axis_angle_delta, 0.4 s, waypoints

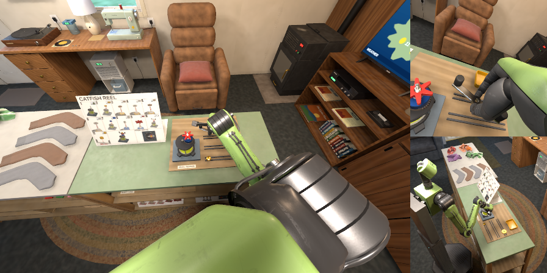R 446 -264 214, 9 11 -99, 76 -64 0, 4, tips 15 33 124, 16 60 125, 7 44 63, -10 42 56. Base. Head -31 56. Camera 111 -37 759, 48 -29 -83, -51 -86 0

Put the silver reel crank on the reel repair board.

position: -5.8 -9.0 -3.8; rotation: -0.01 0.01 -1.00 27.3; gripper: 0.0; thumb: 0.1 1.0 -0.3; index: 0.2 -1.0 -0.3; middle: 0.0 0.0 0.0; ring: 0.0 0.0 0.1
base: 0.0 0.0 0.0
head: 0.1 0.0
